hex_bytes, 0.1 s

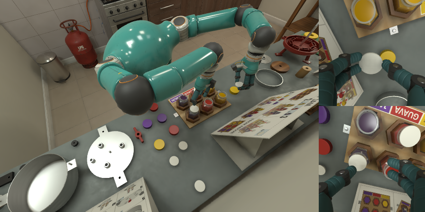R 151 530 411, 0 100 1, 65 0 76, 52, tips 0 -35 145, 12 34 146, -12 35 147. L 366 540 500, 2 100 -3, -14 3 99, 32, tips 0 25 145, 12 -24 146, -12 -25 146. Base. Camera 1464, -5 82 58, 100 6 0

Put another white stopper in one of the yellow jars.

7326EB8108057FE8AF9528008008008008008008008008009008087F7801806669DD3800800800800800800800800800800800800
